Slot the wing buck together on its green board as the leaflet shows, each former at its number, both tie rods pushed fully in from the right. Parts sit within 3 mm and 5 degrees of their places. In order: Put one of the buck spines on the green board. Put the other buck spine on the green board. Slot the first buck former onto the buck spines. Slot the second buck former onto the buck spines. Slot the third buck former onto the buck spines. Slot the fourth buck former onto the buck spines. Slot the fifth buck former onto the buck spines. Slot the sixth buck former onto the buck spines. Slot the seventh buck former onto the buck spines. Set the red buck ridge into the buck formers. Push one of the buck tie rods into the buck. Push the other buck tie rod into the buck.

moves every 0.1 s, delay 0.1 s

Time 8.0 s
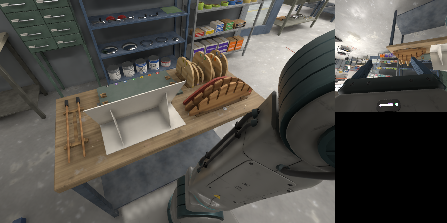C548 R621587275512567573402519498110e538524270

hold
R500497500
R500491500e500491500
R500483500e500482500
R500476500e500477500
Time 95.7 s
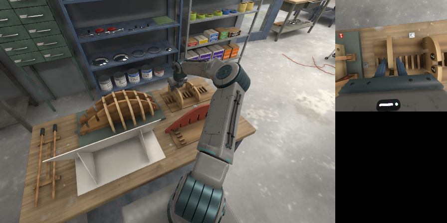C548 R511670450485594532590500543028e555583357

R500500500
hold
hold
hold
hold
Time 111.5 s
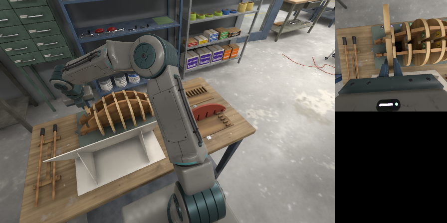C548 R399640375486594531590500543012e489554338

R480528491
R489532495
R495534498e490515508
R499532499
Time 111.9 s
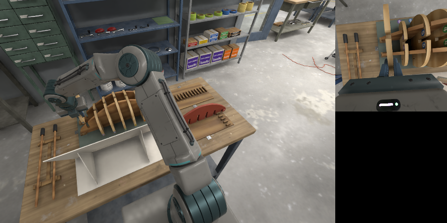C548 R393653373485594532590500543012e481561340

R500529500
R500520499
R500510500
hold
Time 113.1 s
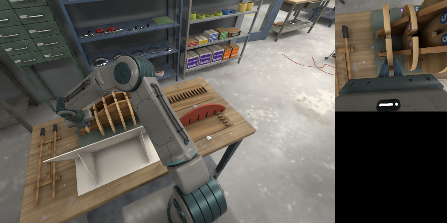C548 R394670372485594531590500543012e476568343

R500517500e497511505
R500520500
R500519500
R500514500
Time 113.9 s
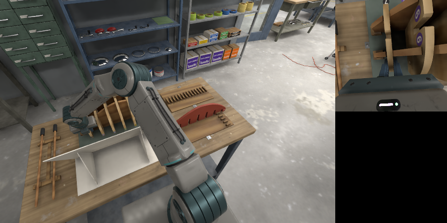C548 R394680372485594532590500543012e473573344

R500501500500500500516
hold
hold
hold
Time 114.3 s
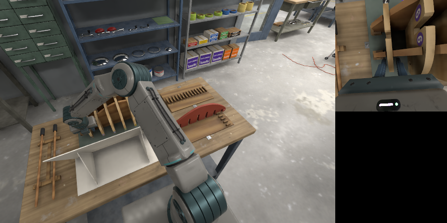C548 R394680372485594531590500543028e473573344

R500493500
R500483500
R501469500
R501457500
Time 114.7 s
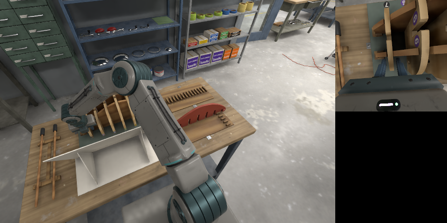C548 R394674372485594532590500543028e475569343

R507452501500499499500e519477495
R517455502499496498500
R531467504498492496500
R543481505498488494500
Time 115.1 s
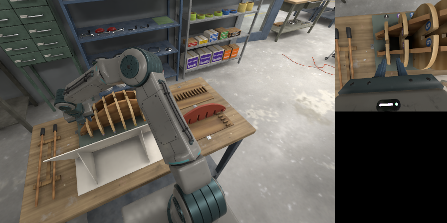C548 R400656373486594530588498548028e486559341

R551493505497485493500
R555497506497484492500e543488506
R557499507497484492500e543491505
R557499507497484492500e542491502
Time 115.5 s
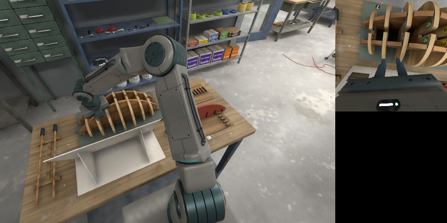C548 R422654376490597524574491567028e503553343

R556499506497485492500e540492500
R556499506497485492500e539493498
R556499507497484492500e539495497
R557499508497484492500e538496496
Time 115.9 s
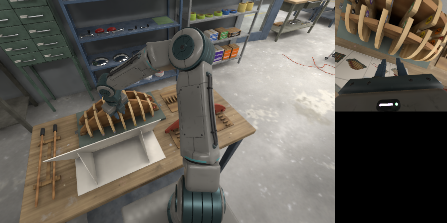C548 R446653378495598519556487582028e520550342

R557499509497485492500e537497495
R556499509497485492500e535498494
R556499509497485492500e533499493
R556500510497485492500e532499492
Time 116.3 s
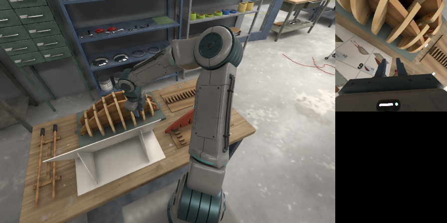C548 R469653382503599514535486593028e535549339

R556500511497485492500e531500491
R555500511497485492500e530501490
R555499511497485492500e529502490
R555499512498486493500e527502490
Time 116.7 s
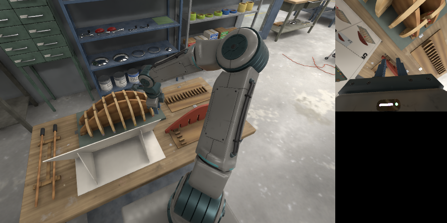C548 R493652387510599512512487598028e548549335

R556500513498486493500e526502490
R556500513497485492500e524503490
R555500514497485492500e523504490
R555500514498486493500e522505490
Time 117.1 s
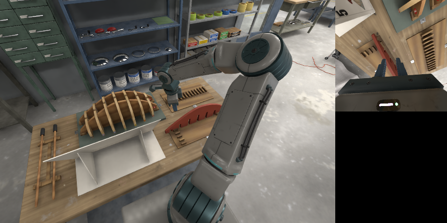C548 R516652393518598512490490599028e559551331

R556500514498486493500e521504490
R555499513498485492500e520505490
R554499513497485492500
R553500514497486493500
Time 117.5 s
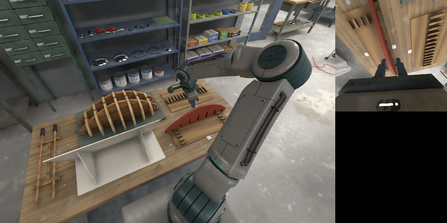C548 R539652398526596513468496595028e568553327

R544505511498488494500
R528512507499492496500
R512513503
R503508502e504506503
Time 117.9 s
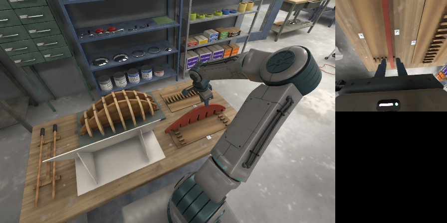C548 R552656402529595514457500590028e572556326

Re503502501
hold
hold
R500509500
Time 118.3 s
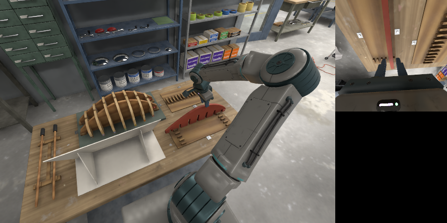C548 R552657402529594514457500590028e572557327

R500517499
R500520499
R499518500
R499516500
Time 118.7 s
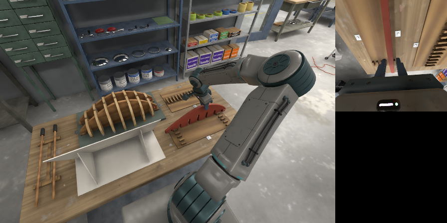C548 R552664402529594514457500590028e573560330

R499514499e503509505
R500508499
hold
hold
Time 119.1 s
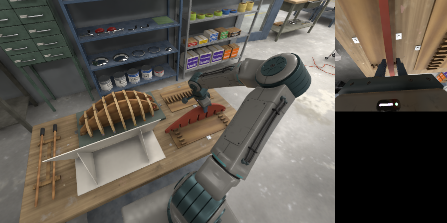C548 R552667401529595514457500590028e574562331

R500500500500500500472
hold
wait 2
R500499500
R500491500
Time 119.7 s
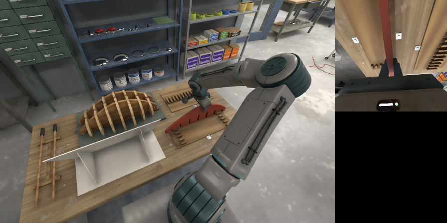C548 R552667401529595514457500590012e574562331

R500481500
R500469500
R498460500e496482484
R491455501e492481485
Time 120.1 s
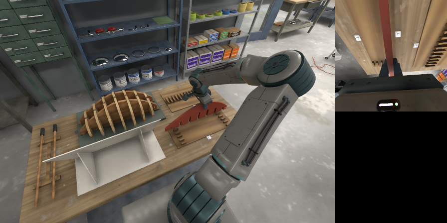C548 R552658401530594514457500590012e572556326

R481455501e487481489
R466464502e481485499
R454475502e477490508
R448483502e475494513
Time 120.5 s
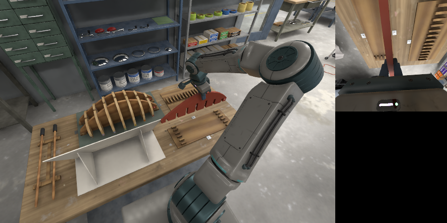C548 R542642402529595514457500590012e565550325

R447484502e475496515
R447484501e474497515
R448484502e473499515
R448485502e473501516
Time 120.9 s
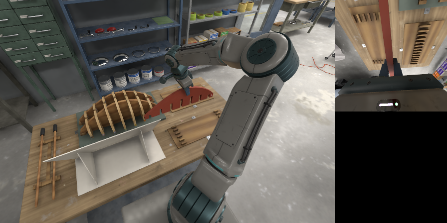C548 R520636403530594514457500590012e554549332

R448485502e472502517
R447486502e470503517
R447487503e468505517
R447488504e467508518
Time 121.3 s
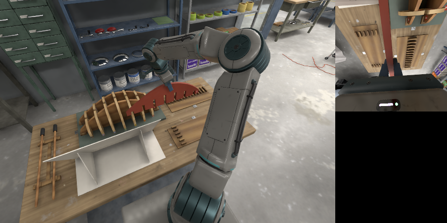C548 R498630404530594514457500590012e541550339

R447489504501500500500e465509518
R446490504e463511517
R446491504
R447491505
